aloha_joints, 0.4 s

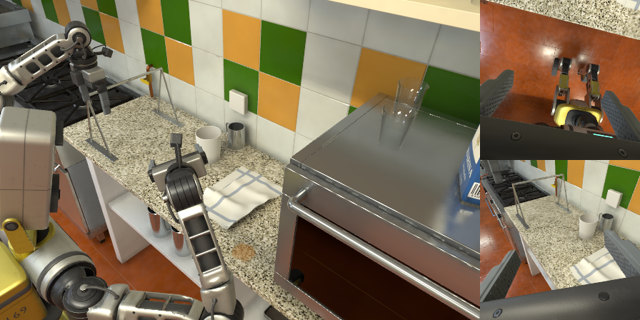R joints 87 57 -21 114 -71 76 -1, 369 -163 1327, 52 81 -28, 85 -48 21, 105. L joints 165 20 -143 62 -27 115 -158, 376 222 1329, 0 0 -100, 0 -100 0, 110. Torso joints 375. Camera -59 -770 1872, 59 54 -61, 68 -74 1
[2.882, 0.341, -2.489, 1.076, -0.474, 2.010, -2.750, 1.00, 1.512, 1.000, -0.374, 1.995, -1.236, 1.328, -0.015, 0.95, 0.375]

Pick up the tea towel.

[2.881, 0.341, -2.489, 1.076, -0.474, 2.010, -2.751, 1.00, 1.533, 0.913, -0.637, 2.011, -1.587, 1.331, 0.271, 0.88, 0.375]
